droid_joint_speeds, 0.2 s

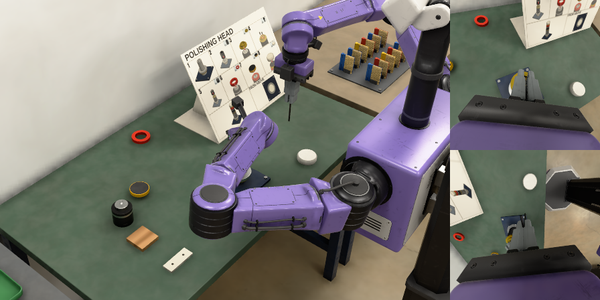R joints 125 33 78 107 85 109 123, 417 -70 257, 0 0 -100, -100 -6 0, 3. L joints 99 55 79 132 37 61 41, 493 68 156, 60 -40 -69, -56 -83 0, 7. Torso joints 716. Base. Camera -301 1155 1215, 47 -61 -63, -79 -62 1

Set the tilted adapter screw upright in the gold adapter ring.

[0.00, 0.00, 0.00, 0.00, 0.00, 0.00, 0.00, 1.00, 0.17, -0.35, 0.09, -0.41, 0.80, 0.51, -0.68, 0.93, 0.001, 0.000, 0.000, 0.00]
